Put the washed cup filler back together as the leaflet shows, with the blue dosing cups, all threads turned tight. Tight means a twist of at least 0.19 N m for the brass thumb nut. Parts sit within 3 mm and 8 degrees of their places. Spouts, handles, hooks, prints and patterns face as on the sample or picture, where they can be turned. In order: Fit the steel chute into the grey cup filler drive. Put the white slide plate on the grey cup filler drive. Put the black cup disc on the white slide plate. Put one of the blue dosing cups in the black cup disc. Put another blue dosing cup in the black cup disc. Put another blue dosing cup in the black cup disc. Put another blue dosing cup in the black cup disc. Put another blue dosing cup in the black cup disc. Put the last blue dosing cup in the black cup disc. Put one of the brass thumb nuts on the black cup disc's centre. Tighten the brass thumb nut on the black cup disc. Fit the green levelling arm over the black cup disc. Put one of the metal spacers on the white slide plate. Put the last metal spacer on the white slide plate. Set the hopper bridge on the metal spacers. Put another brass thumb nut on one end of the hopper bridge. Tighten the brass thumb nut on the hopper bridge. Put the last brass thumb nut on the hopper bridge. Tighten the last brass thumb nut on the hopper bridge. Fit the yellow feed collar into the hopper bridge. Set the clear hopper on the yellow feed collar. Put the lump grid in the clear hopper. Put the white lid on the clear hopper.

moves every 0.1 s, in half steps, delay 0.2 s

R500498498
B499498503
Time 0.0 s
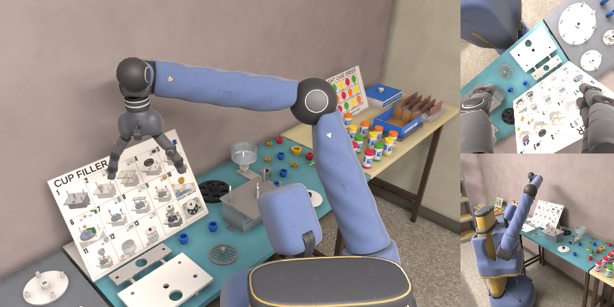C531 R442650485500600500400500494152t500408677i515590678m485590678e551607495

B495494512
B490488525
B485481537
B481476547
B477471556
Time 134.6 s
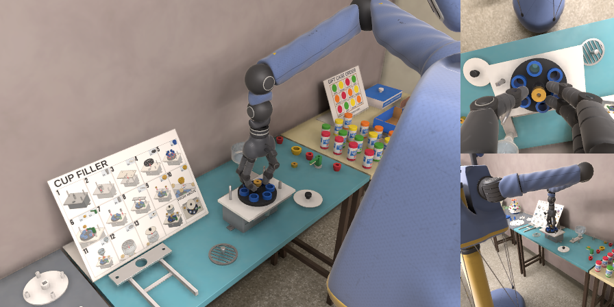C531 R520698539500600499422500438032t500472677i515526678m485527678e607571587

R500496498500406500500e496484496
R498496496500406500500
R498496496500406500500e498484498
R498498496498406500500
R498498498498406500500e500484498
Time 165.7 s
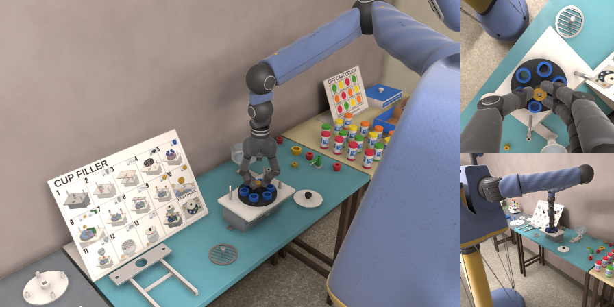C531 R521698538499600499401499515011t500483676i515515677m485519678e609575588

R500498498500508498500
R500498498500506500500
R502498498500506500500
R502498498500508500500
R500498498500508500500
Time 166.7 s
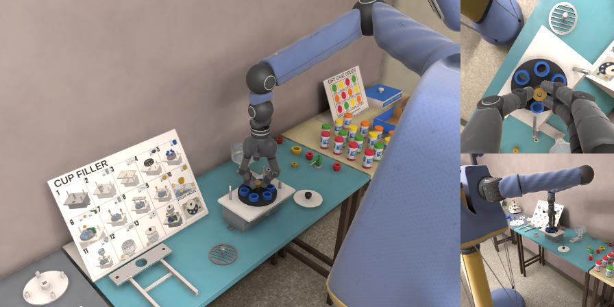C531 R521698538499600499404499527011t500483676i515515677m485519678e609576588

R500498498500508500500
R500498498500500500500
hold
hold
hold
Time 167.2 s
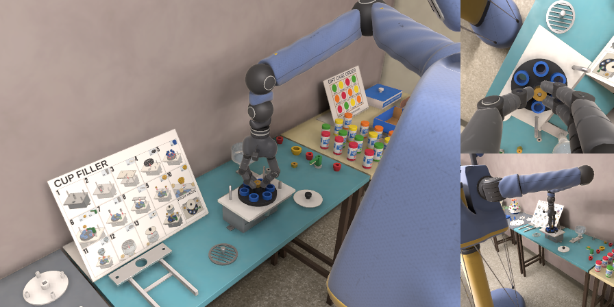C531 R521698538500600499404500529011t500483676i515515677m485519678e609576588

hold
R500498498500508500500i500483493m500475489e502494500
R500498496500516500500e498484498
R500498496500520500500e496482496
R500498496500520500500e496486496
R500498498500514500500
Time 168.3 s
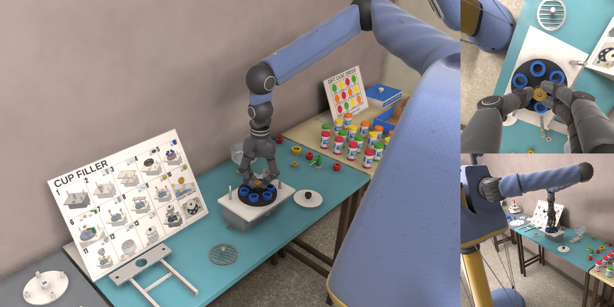C531 R521698538499600499411500545012t500483676i515515677m485519678e608572588

R500498498500508500500
R500498498500508500500
R500498498500500500500
hold
hold
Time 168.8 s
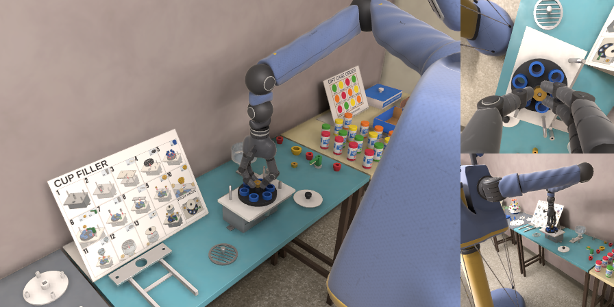C531 R521698538500600500413500549012t500483676i515515677m485519678e607573587

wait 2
Rt500520491i500488496m500480492
Rt500507498i500496499m500493498
Rt500499500i500501500m500501500
Rt500498500i500502500m500502500
Rt500497500i500503500m500503500
R502498498t500497500i500505500m500504500
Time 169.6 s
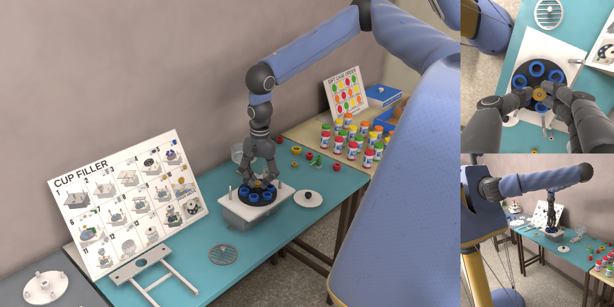C531 R520698538500600500412500548016t500480677i515516677m485521678e607573587

Rt500494500i500508501m500505500
Ri500509501
Ri500507501m500501500
Ri500502500m500499500
hold
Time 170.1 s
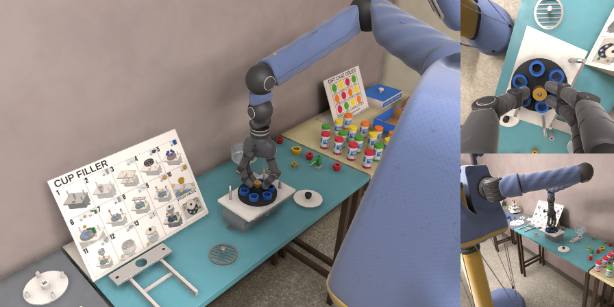C531 R521698538500600500412500548030t500474677i515526678m485526678e607573588

hold
R500478498500496500500i500498500m500499500
R504458502500490500500
R516456516502478500500i500499500
R525468529500468500500
R530478537500464500500e553482504
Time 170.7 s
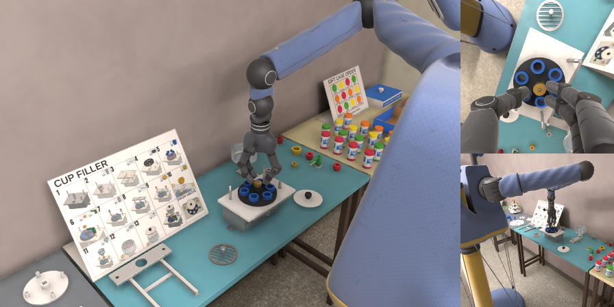C531 R522692540500600500408500540028t500474677i515524678m485525678e611569588

R535484541500464498500e553482504
R535488541500464498500
R535490543500464500500
R535492543500464500500
R537492542500464500500
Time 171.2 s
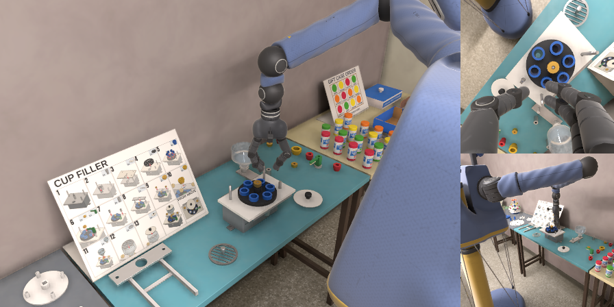C531 R531688551500600499400500507028t500474677i515524678m485525678e626565589

R537494542502464500500e548494499
R535496543502464498500
R535496543500462498500
R535496543500462500500
R535496543502464500500
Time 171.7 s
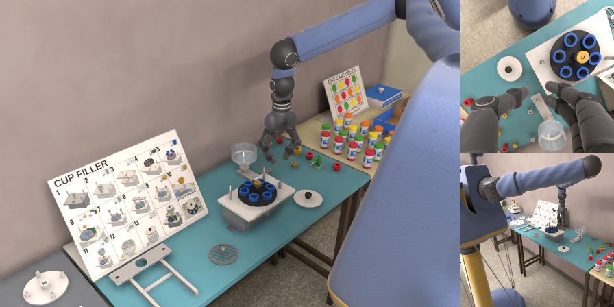C531 R541687564500600499404500471028t500474677i515524678m485525678e639564589

R535496543502464500500e542496496
R535498543500464500500
R535496541500464500500
R537496540500464500500
R537496542502464498500
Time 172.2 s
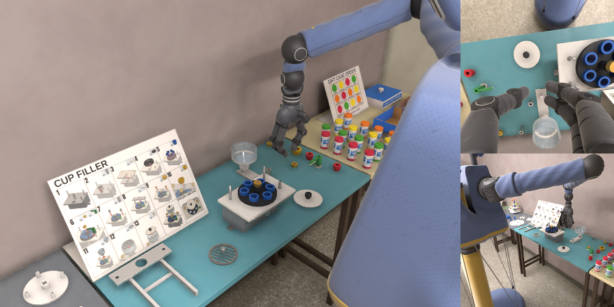C531 R551687577500600499420499440028t500474677i515524678m485525678e652564587

R535498543502464498500
R535498543500462500500e538502494
R537496542500462500500e535496492
R537496542502464500500
R535496541502464500500
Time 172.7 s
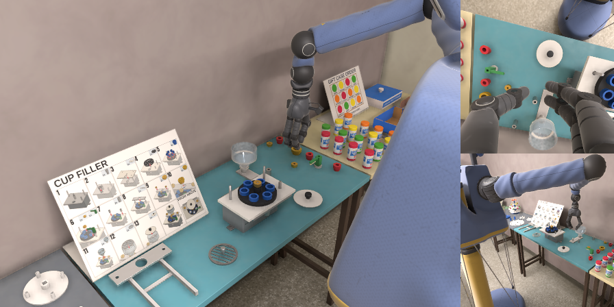C531 R561687589500600499446499416028t500474677i515524678m485525678e662564585

R535498543500464500500
R535500543500464500500
R535502543502464500500
R535504543502464500500e521500494
R535508541500464500500
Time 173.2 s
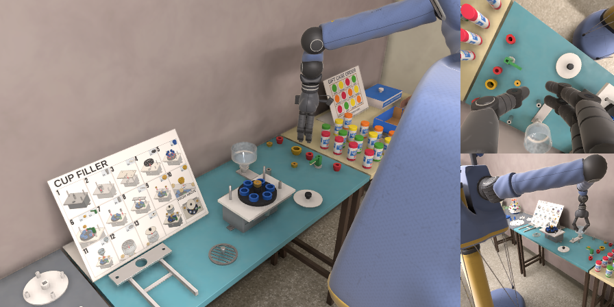C531 R571688602500600500478500402028t500474677i515524678m485525678e671566584

R534510539500462500500
R535514541502464500500
R532520539502464500500
R530526535502464500500
R527534531502464500500e506532503
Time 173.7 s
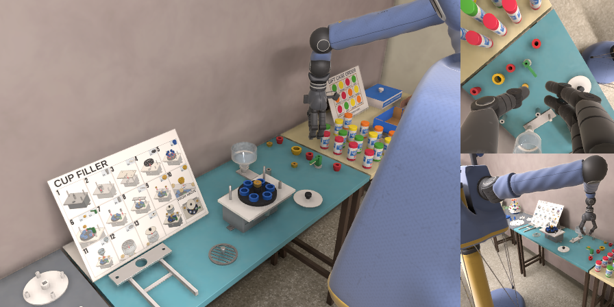C531 R580692614500600499513499401028t500474677i515524678m485525678e676567582

R525538527502464500500e506536503
R521544524500462500500e502534504
R516546516500464500500e502542504
R513548511502464500500e500538504
R509550509502464500500
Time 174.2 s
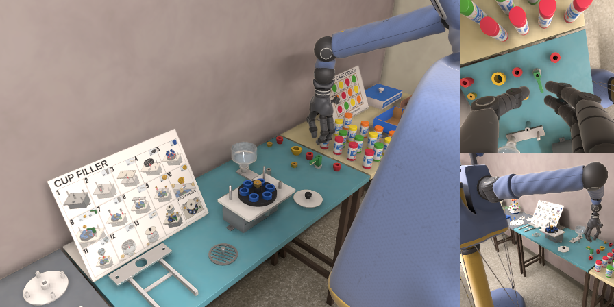C531 R586704622500600499546499411028t500474677i515524678m485525678e678575583

R504544504502468500500e494528505
R502534498500476500500e502534502
R502518498500486502500e502526502
hold
hold
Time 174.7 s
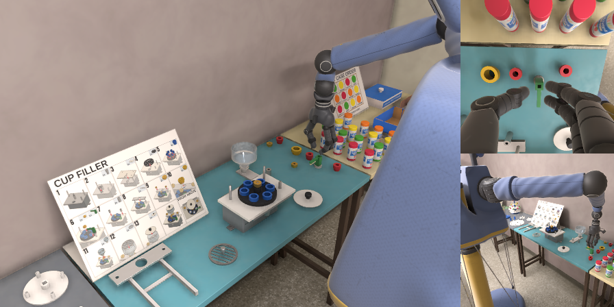C531 R588716624501600500568499426028t500474677i515524678m485525678e677583584

hold
hold
hold
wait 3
R499512494t500502500i500499500m500498500
R499528492500498500500t500507498i500495499m500494499
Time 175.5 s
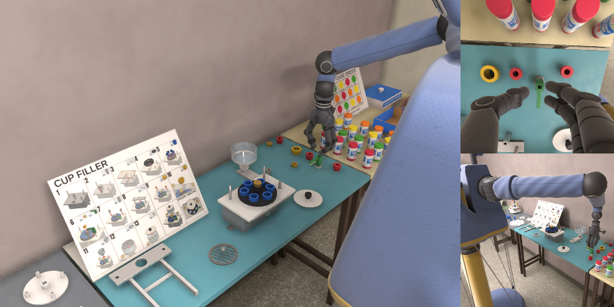C531 R588716624500600500568500426028t500474677i515524678m485525678e678582584

R499534494500496500500t500503499i500498499m500497499
R500528496t500507498i500494498m500494498
R502524498t500498501i500501500m500502500
R502518498i500502501
R500508498i500502502
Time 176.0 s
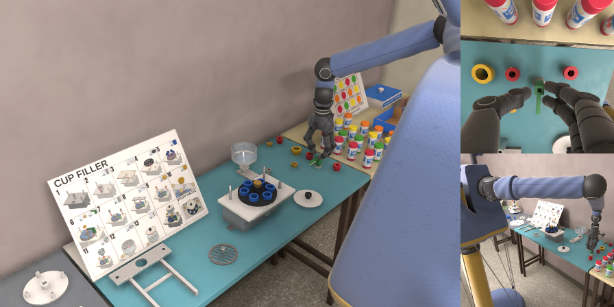C531 R588723623500600500569500428018t500480675i515520677m485519677e675586584

hold
hold
Rt500504501i500494500m500496501
Rt500504500
Rt500505500i500498499m500496500
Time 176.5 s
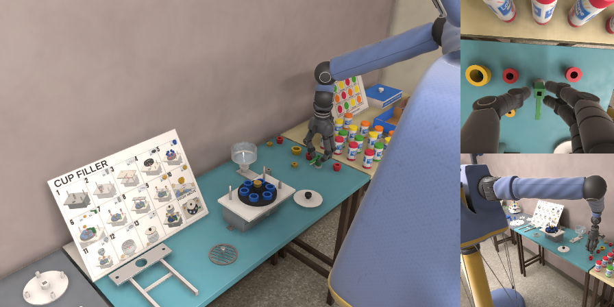C531 R588725623500600500569500427024t500477676i515523679m485522678e675587585

Rt500506500i500500499m500494500
Rm500494500
Rt500502499i500496499m500497499
Rt500508496i500490497m500493496
Rt500514493i500485495m500488494
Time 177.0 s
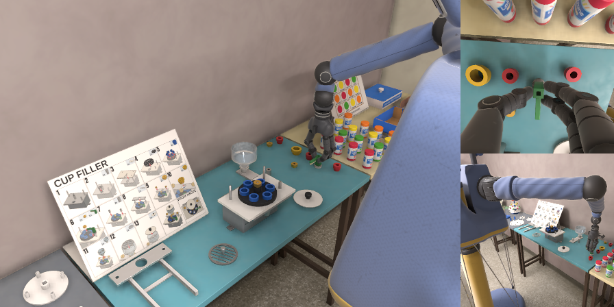C531 R588725623500600500569500427015t500483677i515521678m485518679e675586585

Rt500516493i500485495m500487495
Rt500510496i500490497m500491497
Rm500492497
hold
hold
R500480498
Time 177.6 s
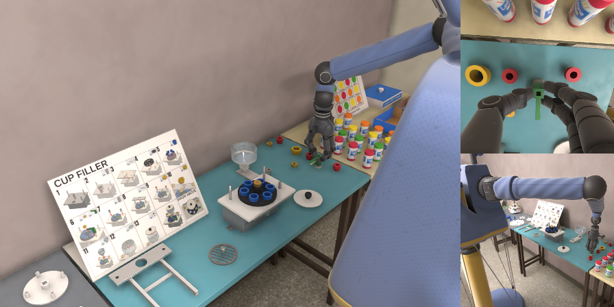C531 R588725623500600500569500427012t500483676i515519678m485517678e675587585

R500462498
R500452496t500511495i500489496
R498446496t500512494i500488495m500490496e506482497
R495432490t500510496i500490497m500492497e504472498
R490416483
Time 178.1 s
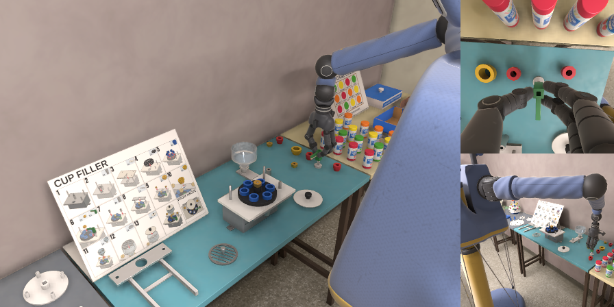C531 R588716623500600500569500427012t500484676i515519678m485517678e678583584

R480414466t500511496i500490497m500491497
R468420449t500513495i500488496m500490497
R457436434t500514494i500487495m500489496
R449452421t500515493i500486495m500488495e473484507
R445466415e467486510
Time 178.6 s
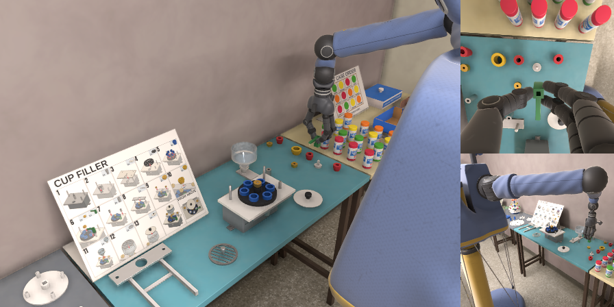C531 R581696613499600501569501427012t500483676i515519678m485517678e680576583

R444478413e461486510
R444486411498502500500
R444492411
R444496411
R444498409e439496513
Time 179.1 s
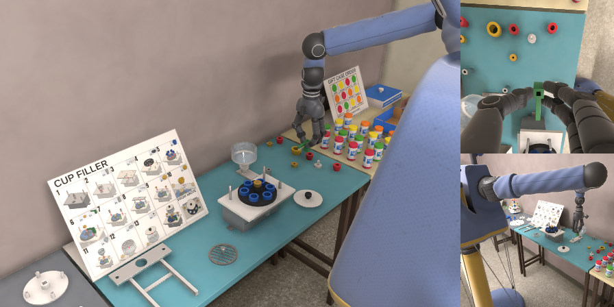C531 R566691589500600500568500427012t500484676i515519678m485516678e669572585

R444498411t500513494i500487495m500490496e439494513
R444496411t500511496i500489496m500491497e435496511
R444496409t500510496i500490496m500492497e429500510
R446498411e428500508
R449496417e430498505
